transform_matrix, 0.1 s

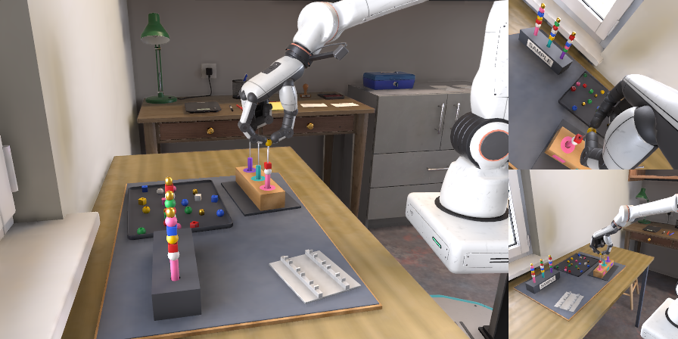R 575 46 159, 0 0 -100, 94 33 0, 1, tips 25 50 155, 26 81 157, 9 63 89, -15 61 79, -31 59 72. Base. Camera 623 981 427, -2 -94 -33, -100 2 0
matrix: -0.335 0.942 0.003 0.575 0.942 0.335 -0.001 0.046 -0.002 0.003 -1.000 0.159; gripper: 0.001; thumb: 0.025 0.050 0.155; index: 0.026 0.081 0.157; middle: 0.009 0.063 0.089; ring: -0.015 0.061 0.079; little: -0.031 0.059 0.072
base: 0.000 0.000 0.000

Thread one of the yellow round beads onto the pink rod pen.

matrix: -0.334 0.942 0.004 0.575 0.942 0.334 -0.001 0.046 -0.002 0.004 -1.000 0.138; gripper: 0.000; thumb: 0.026 0.058 0.152; index: 0.027 0.074 0.154; middle: 0.009 0.063 0.090; little: -0.030 0.059 0.072
